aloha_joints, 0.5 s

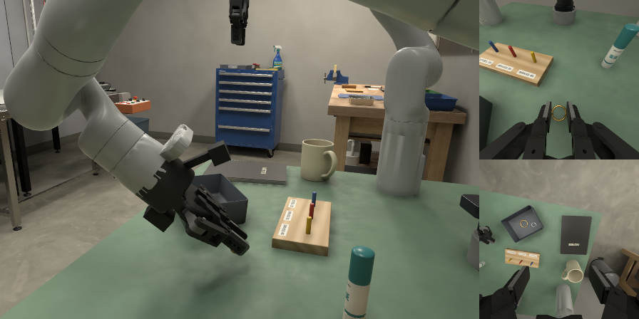R joints -46 31 -82 87 30 88 145, 451 -304 338, 0 0 -100, 0 -100 0, 85. L joints 12 71 -26 60 -4 92 142, 418 49 48, -74 -13 -66, -17 99 0, 24. Camera 372 518 301, 8 -96 -28, -100 -9 3
[0.202, 1.231, -0.450, 1.052, -0.078, 1.600, 2.476, 0.28, -0.809, 0.533, -1.425, 1.516, 0.527, 1.544, 2.532, 1.00]

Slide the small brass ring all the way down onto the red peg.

[0.209, 1.212, -0.458, 1.067, -0.087, 1.600, 2.461, 0.25, -0.810, 0.533, -1.426, 1.516, 0.527, 1.544, 2.532, 1.00]
